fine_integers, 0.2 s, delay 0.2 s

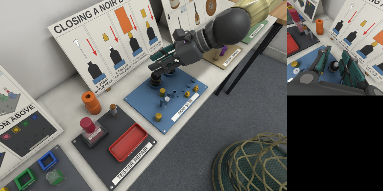R 573 522 134, 42 63 -65, 83 -56 0, 35. Base. Camera 241 729 524, 51 -23 -83, -44 -90 -2
57335,52193,13354,-22471,-11912,-10291,3465,0,0,0

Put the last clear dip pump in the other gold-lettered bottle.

49287,53864,13068,-21747,-12866,-9977,3667,3,0,-1
